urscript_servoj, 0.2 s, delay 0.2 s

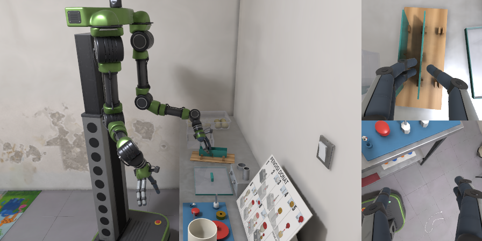R joints 55 -17 109 32 -100 38, 321 -439 917, 32 -28 -91, -16 -96 24, 126, tips 0 -75 146, 12 74 147, -12 74 147. L joints 3 -8 89 42 -65 66, 498 184 856, 42 7 -90, 4 -100 -6, 20, tips 0 19 146, 12 -18 146, -12 -18 147. Torso joints 786. Base. Camera 693 -1421 1672, -21 91 -36, 98 22 -1
servoj([0.9561, -0.2894, 1.9076, 0.5517, -1.7373, 0.6717]) # right
rq_move(0) # right
set_thumb([0.000, -0.075, 0.146]) # right
set_index([0.012, 0.074, 0.147]) # right
set_middle([-0.012, 0.074, 0.147]) # right
servoj([0.0541, -0.1356, 1.5550, 0.7291, -1.1299, 1.1593]) # left
rq_move(215) # left
set_thumb([0.000, 0.019, 0.146]) # left
set_index([0.012, -0.018, 0.146]) # left
set_middle([-0.012, -0.018, 0.147]) # left
set_torso([0.786])
set_base([0.000, 0.000, 0.0000])

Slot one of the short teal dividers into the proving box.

servoj([0.0549, -0.1309, 1.5335, 0.7352, -1.1174, 1.1462]) # left
set_index([0.012, -0.019, 0.146]) # left
set_base([0.000, 0.000, -0.0002])
